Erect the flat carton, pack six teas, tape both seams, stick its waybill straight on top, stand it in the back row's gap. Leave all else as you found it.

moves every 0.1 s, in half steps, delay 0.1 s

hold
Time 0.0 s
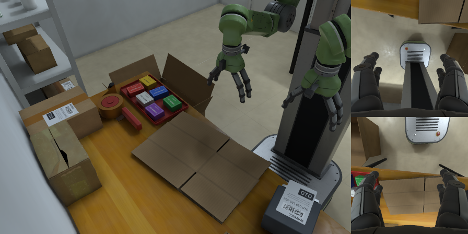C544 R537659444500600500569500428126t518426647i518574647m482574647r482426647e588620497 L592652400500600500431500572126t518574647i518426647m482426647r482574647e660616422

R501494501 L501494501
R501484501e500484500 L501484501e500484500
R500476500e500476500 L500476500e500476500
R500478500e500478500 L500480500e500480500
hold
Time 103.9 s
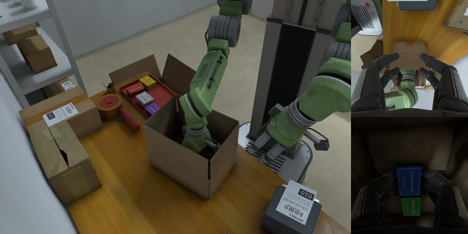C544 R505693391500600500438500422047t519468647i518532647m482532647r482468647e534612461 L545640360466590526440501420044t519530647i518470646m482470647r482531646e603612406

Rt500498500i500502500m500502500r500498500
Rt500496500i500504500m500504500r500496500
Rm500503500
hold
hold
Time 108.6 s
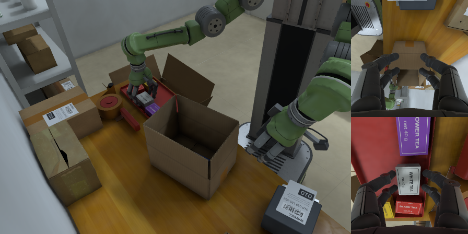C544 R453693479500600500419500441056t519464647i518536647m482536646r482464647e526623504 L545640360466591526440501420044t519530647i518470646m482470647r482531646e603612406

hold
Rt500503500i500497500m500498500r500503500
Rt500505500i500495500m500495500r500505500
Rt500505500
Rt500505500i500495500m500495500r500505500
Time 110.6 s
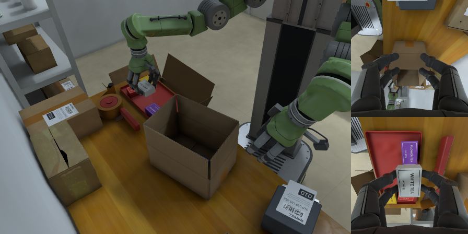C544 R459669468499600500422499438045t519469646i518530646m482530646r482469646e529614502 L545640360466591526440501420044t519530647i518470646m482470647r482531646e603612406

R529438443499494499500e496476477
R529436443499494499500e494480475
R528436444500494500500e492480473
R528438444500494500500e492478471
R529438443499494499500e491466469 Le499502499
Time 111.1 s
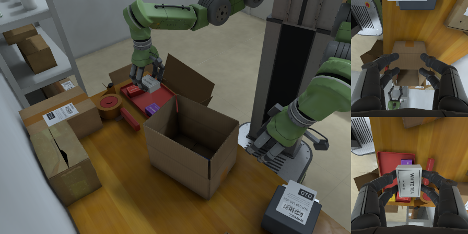C544 R466653452499600500425499434045t519469646i518530646m482530646r482469646e528608496 L545640360466591526440501420044t519530647i518470646m482470647r482531646e603612406

R529438440499494499500
R531448438500494500500
R533460435500494500500
R536474432499492499500
R536486430499492499500
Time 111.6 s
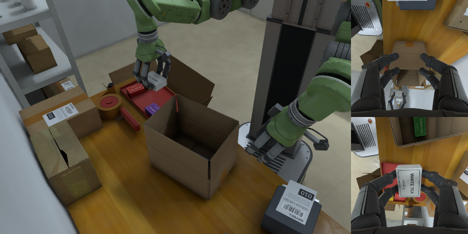C544 R474639436499600500429499429045t519469646i518530646m482530646r482469646e527599488 L545640360466591526440501420044t519530647i518470646m482470647r482531646e603612406

R536494430500492500500
R536496427500492500500
R537502428499492499500
R536506430497492500500
R533512432499492501500
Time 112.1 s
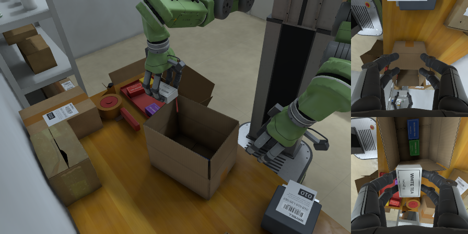C544 R483638416500600500435500424045t519469646i518530646m482530646r482469646e527595477 L545640360466591526440501420044t519530647i518470646m482470647r482531646e603612406

R532518440499494501500
R521514463
hold
hold
hold
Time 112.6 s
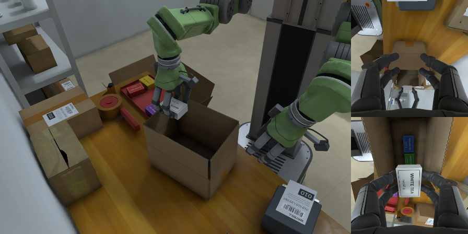C544 R489641403499600500438500422045t519469646i518530646m482530646r482469646e528595469 L545641360466591526440501420044t519530647i518470646m482470647r482531646e603612406

hold
hold
R499500504
hold
hold
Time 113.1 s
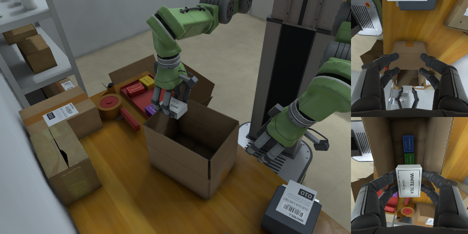C544 R489641404499600500438499422045t519469646i518530646m482530646r482469646e528595469 L545641360466591526440501420044t519530647i518470646m482470647r482531646e603612406

hold
R502538504
R500580503500498500500e499552501
R500602503
R500600503
R500596503
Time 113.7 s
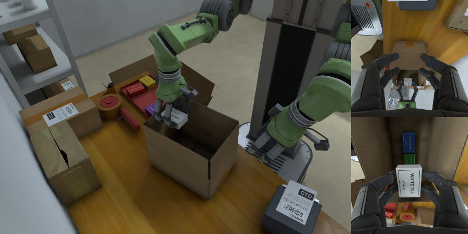C544 R489655404500600500438500421045t519469646i518530646m482530646r482469646e528603470 L545641360466591526440501420044t519530647i518470646m482470647r482531646e603612406

R502596504
R500596503
R500594503
R501570501
R501542501
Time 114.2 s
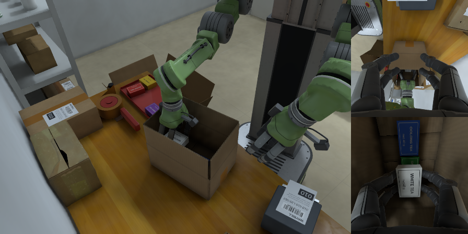C544 R489681404500600500438500421045t519469646i518530646m482530646r482469646e528614471 L545640360466591526440501420044t519530647i518470646m482470647r482531646e603612406

R501518501
R501506501t500506499i500491498m500491498r500509498
Rt500502500i500497500m500497500r500503500
R500498503t500499500i500501500m500501500r500499500
Rt500499500i500501500m500501500r500499500
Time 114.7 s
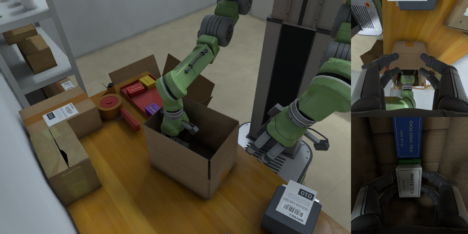C544 R489687404499600500438500421046t519469647i518531647m482531646r482469647e529616471 L545640360466591526440501420044t519530647i518470646m482470647r482531646e603612406

Rt500498500i500502500m500502500r500498500
Rt500498500i500502500m500502500r500498500
Rt500496500i500504500m500504500r500496500
Rt500497500i500503500m500503500r500497500
Ri500503500
hold
R501496501m500501500
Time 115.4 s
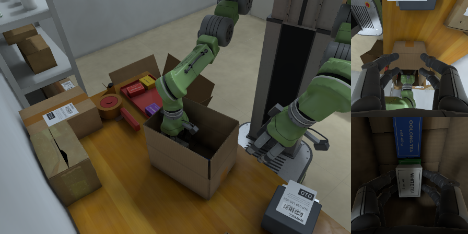C544 R489687404499600500438499421055t519464647i518535647m482535646r482464647e529616471 L545640360466591526440501420044t519530647i518470646m482470647r482531646e603612406

R501480501
R501456501t500497500i500503500m500503500r500497500
R501416501t500492500i500508500m500509500r500492500e499476499
R500382503t500489500i500511500m500511500r500489500e496464496
R500362503
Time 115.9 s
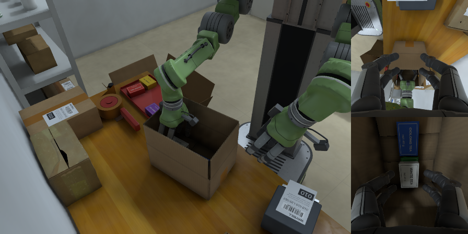C544 R489678404499600499438499421061t519461647i518539647m482538646r482462647e529614471 L545641360466591526440501420044t519530647i518470646m482470647r482531646e603612406

R502360504
R498374511499494501500
R492394520496486504500
R484432543492474509500m500501500
R476466563490460513500
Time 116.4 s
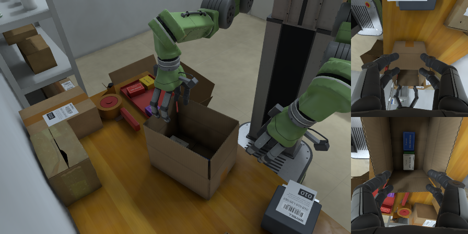C544 R487643407496600496444495417078t519453647i518547647m482547646r482453647e529601472 L545641360466590526440501420044t519530647i518470646m482470647r482531646e603612406

R471488577493452513500
R470496579498448511500
R470502576502448510500
R470506573504450507500
R470510576507450507500
